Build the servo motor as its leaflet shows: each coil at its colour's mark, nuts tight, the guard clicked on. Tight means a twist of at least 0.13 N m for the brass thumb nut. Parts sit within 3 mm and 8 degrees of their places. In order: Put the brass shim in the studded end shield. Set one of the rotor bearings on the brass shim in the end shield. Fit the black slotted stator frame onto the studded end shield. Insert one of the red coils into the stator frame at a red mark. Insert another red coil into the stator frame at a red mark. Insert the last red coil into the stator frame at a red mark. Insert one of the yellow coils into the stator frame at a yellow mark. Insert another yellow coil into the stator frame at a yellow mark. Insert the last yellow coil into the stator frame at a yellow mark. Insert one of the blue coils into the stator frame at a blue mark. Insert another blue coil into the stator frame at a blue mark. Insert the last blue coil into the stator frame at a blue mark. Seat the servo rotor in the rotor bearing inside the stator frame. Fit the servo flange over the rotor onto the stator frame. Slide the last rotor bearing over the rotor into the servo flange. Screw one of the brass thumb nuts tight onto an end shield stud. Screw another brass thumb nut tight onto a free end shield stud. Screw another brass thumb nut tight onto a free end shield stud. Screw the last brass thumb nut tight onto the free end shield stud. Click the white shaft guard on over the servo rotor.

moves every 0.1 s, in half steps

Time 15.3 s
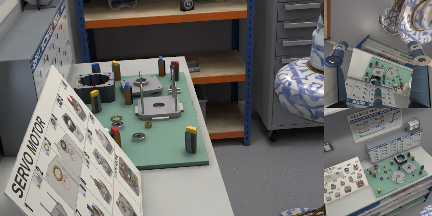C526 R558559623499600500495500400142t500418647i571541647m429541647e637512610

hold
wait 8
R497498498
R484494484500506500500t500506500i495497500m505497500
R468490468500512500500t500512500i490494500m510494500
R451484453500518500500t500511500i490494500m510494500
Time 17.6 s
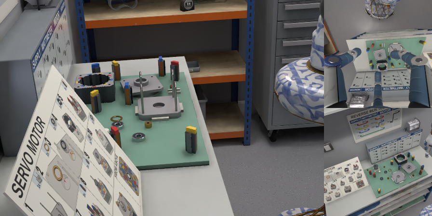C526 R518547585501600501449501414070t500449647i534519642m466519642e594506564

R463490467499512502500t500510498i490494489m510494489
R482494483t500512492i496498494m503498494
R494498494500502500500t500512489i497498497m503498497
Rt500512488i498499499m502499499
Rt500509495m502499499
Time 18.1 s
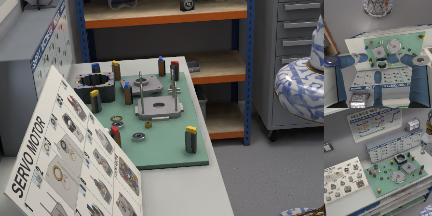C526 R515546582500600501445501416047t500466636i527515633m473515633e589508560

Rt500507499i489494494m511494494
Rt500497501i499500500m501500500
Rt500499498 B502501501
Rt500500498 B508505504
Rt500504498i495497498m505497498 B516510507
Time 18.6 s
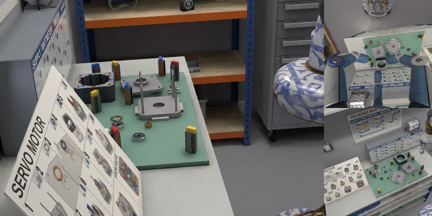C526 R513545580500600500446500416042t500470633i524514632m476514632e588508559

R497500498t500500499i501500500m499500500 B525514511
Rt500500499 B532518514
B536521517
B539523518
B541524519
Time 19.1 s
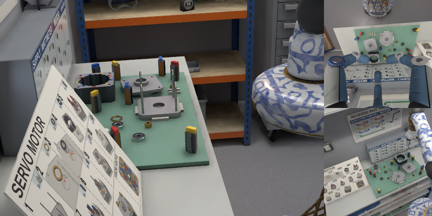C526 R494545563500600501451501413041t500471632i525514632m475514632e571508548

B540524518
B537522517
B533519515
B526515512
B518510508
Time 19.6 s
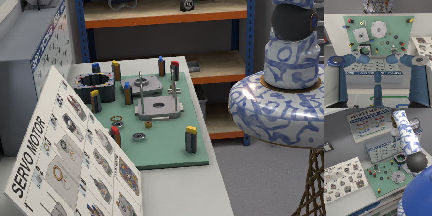C526 R476546546500600501456501410042t500471632i525514632m475514632e554508534

B509505504
hold
hold
hold
hold
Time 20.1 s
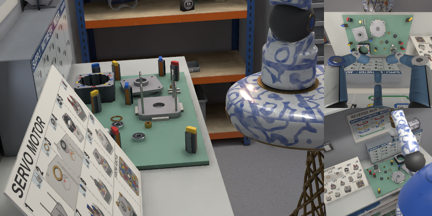C526 R475545545500600501456501410042t500471632i525514632m475514632e552508532

R493492496
R484486488
R463490476500498500500
R450498466500496500500
R455514469500496500500
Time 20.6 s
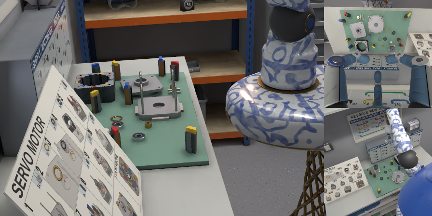C526 R467544539500600501458501409042t500471632i525514632m475514632e543513530

R468530479500496500500
R481560489499496502500
R488588493499494502500e518498481
R492604493499492502500e521498480
R496612495499490502500e515498481
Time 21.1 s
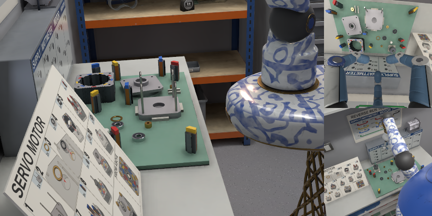C526 R463565536500600500463500407042t500471632i525514632m475514632e542515525

R497614498499490502500
R498614499502490501500
R498616499502490501500
R498616499501490503500e489514480
R498614499499490502500e483520478
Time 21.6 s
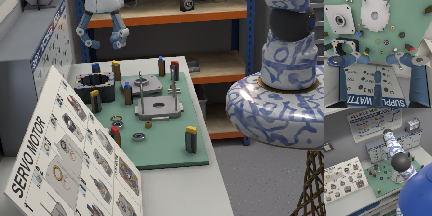C526 R462596536500600501472501404042t500471632i525514632m475514632e541517521

R498614499499490502500e475522479
R500614500501492503500e472526481
R500614500501492503500e469530482
R500612500e462534485
R500606500500494500500e461536487
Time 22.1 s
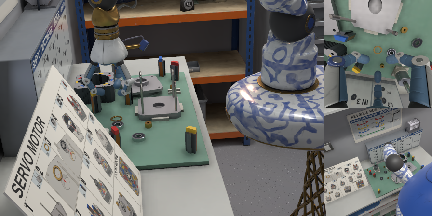C526 R462627536500600501479501402042t500471632i525514632m475514632e532525516

R502586501e467532490
R502562501
R502532501
R500510500
hold
hold
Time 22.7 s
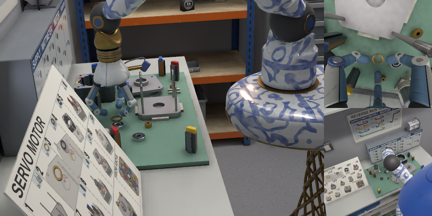C526 R462638536500600501481501402042t500471632i525514632m475514632e526530514

hold
hold
R497498501
hold
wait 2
R503512499501500503500
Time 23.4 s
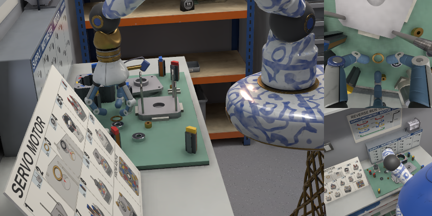C526 R462638536500600501481501402042t500471632i525514632m475514632e526530514

R503524499
R503524499
R502518501
hold
hold
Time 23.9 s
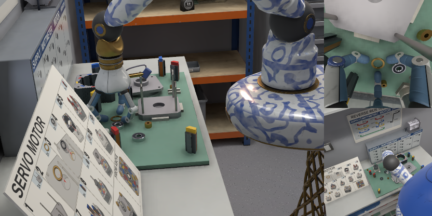C526 R462643536499600501481501402042t500471632i525514632m475514632e525532514

hold
Rt500506500i496498500m504498500
hold
R500500500
Rt500503500i496498500m504498500
Ri496498500m504498500
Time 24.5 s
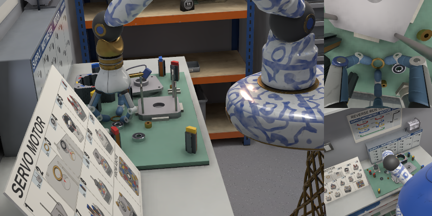C526 R462643536499600501481501402032t500476632i521512632m479512632e525532514

Rt500502500
Rt500503500i496498500m504498500
Rt500503500i496498500m504498500
Rt500501500i500500501m500500501
Rt500501499i498499498m502498498
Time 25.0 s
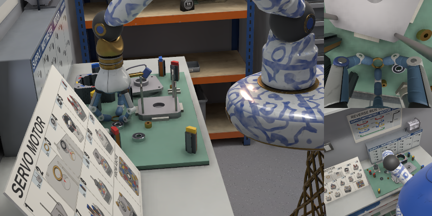C526 R462643536499600501481501402026t500479633i518510633m482510633e525532514

Rt500503497i495497496m505497496
Rt500504497i493496495m507496495
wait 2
R500496500
R500492500
R500486500t500504498i494497497m506497497
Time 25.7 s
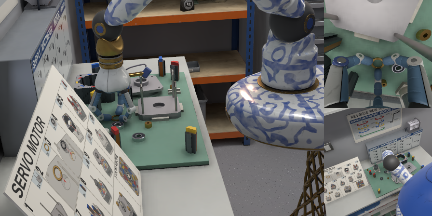C526 R462642536499600501481501402025t500478632i518510632m482510632e525531514

R500480500t500503498i495498497m505497497
R500466500
R502448501e522480501
R508424502500506500500e535470504
R517406507501510498500e548460509
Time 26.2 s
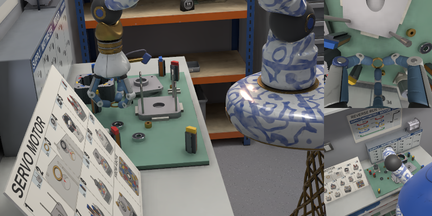C526 R463630536498600501479501402025t500478632i518510632m483510632e531526515

R532408512501512498500t500504498i493497497m506496497e555454516
R546424517498514499500i493497496m506496496e558454520
R553452519498512499500t500505498
R552476518501510498500
R544492516501508498500
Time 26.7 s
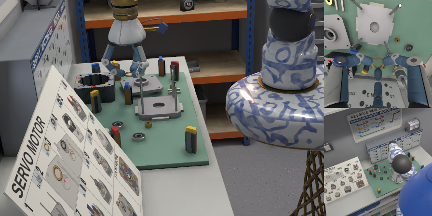C526 R474614540498600500469500405025t500479632i518510632m483510632e546515520

R539502516501508498500
R546516520501510498500
R555532520501510498500
R552556518501510498500e503500499
R538576515501512498500e479514484
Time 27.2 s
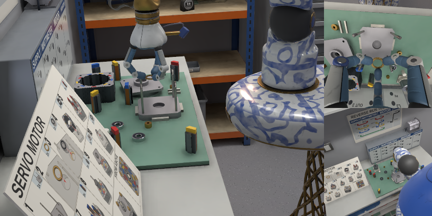C526 R486618544498600500461500408025t500479633i518510632m483510632e551511524

R520574509e464520482
R509558505500506500500e467520485
R503530502
R501510498
R500500500
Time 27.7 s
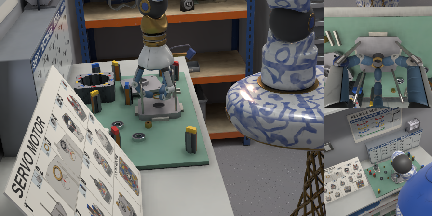C526 R490633546499600501456500410025t500479633i517510632m483510632e545515520

hold
R500500500
R499510497
R499520497503498499500
R498520499
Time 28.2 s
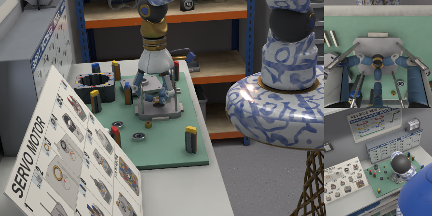C526 R490636546500600502457502410025t500479633i517510632m482510632e543516519

R500516500
R500512500
R500508500
hold
hold
hold
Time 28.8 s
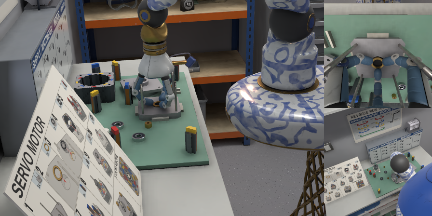C526 R490638546499600502457502410025t500479633i517510632m482510632e541518519

R500500500t500502498i497498498m503498498
R500502500t500499500i499500500m501500500
Ri501501500m499501500
Rt500498500i502501500m498501500
Rt500497500i503502500m497502500
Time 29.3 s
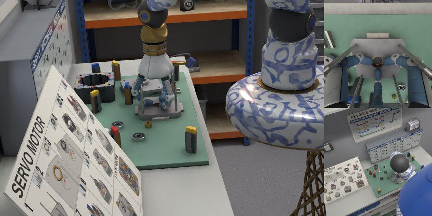C526 R490639546499600502457502410027t500477632i518511632m482511632e541518519

R500496500t500496500i505502500m496502500
R500478500
R500460500
R502454501
R502460501497500501500m499501500
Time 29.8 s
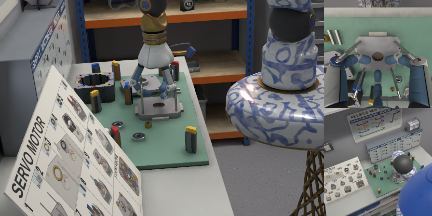C526 R490631546499600502457501410035t500474632i522513632m478512632e546514521

R500476500
hold
hold
hold
R498492499t500497500i503502500m498501500e502502492
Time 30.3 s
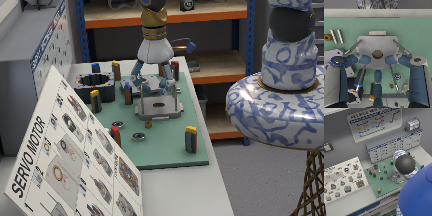C526 R490629546499600501457500410036t500474632i522513632m477513632e548513522

R491486495t500496500i504503500m496502500
R479488481500498500500t500496500
R462496469500494500500
R444500454500488500500
R430500441500486500500
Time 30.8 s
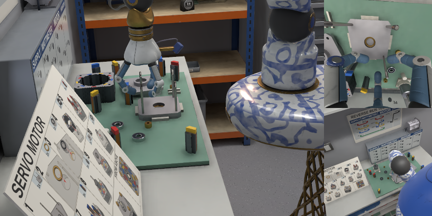C526 R482627539499600501461501408045t500470632i526515632m474515632e545516518

R426500436500484500500
R428500437500484500500e461540468
R441504450497488501500e467536474
R457512463497492501500
R477522480
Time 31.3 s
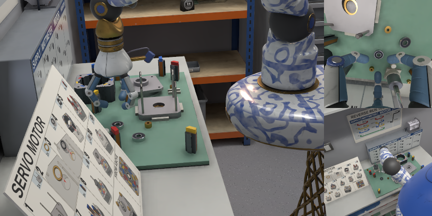C526 R464628524500600501472501404045t500469632i526515632m474515632e535526510

R491534492
R498542499
R500542500499500502500
R501526503
R502508501
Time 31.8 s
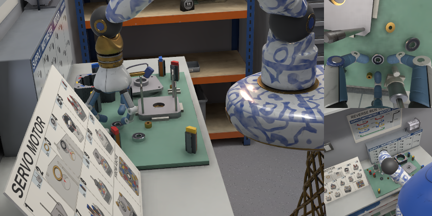C526 R464637524499600501473501404045t500469632i526515632m474515632e531530509

hold
hold
R500512500t500501500i498499500m502499500
R500522500t500503500i496497500m504498500
R498524499
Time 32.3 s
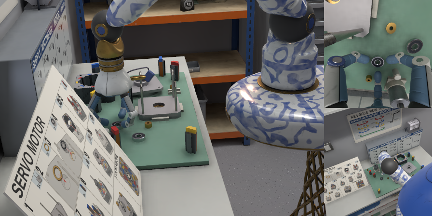C526 R464640524499600501472500404042t500470632i525515632m475514632e530531509

R500518500t500505500i496497500m504498500
R500510500t500505500i496498500m504498500
Ri496498500m504498500
Rt500503500i496498500m504498500
Rt500503500i496498500m504498500
Rt500499500i500499500m500499500
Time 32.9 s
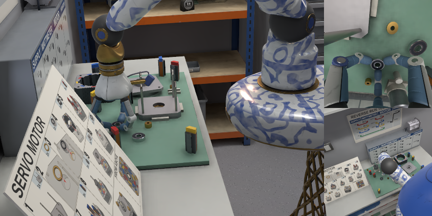C526 R464642524499600501472500404029t500477633i519511633m481511633e529532509

Rt500503498i495497497m505497497
Rt500506495i490494493m510494493
Rt500509494i487493491m513493491
hold
Rt500508496i489494493m511493493
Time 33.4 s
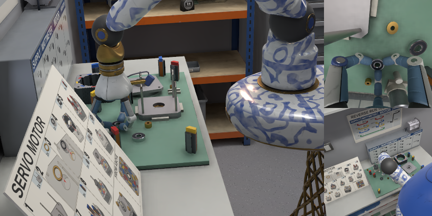C526 R464642524499600501473500404026t500477631i518510631m482511631e529532509

hold
R500496500
R500492500
R500488500
R500482500
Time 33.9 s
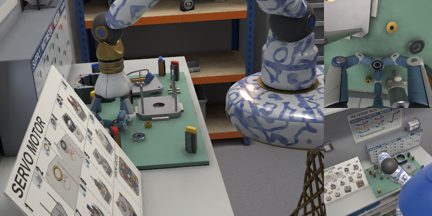C526 R464641524499600501473500404026t500477632i518510631m482511631e530531509

R500468500e515488497
R501452503e521482500
R506432506500504500500e530470508
R512414511500506500500e539462516
R524412518500506500500
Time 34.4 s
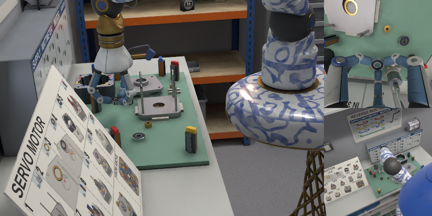C526 R466623525498600500470500405026t500477632i518510631m482511631e536525511

R533424526501508498500
R543444537501508498500
R548464541501508498500
R540482535
R529496526501504498500
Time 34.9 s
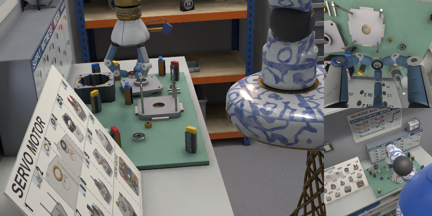C526 R476613534498600500464500407026t500477632i518510631m482511631e548514519

R531504527501504498500
R539508532501504498500e522486515
R545520538500506500500e520488514
R546538540500508500500i488494492m510492493
R538560534501508498500
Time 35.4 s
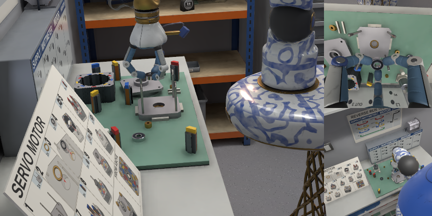C526 R487619543498600500459499409026t500477632i518510631m482510631e553511524

R527572525501506498500
R514566512
R506550506500502500500
R503526502
hold
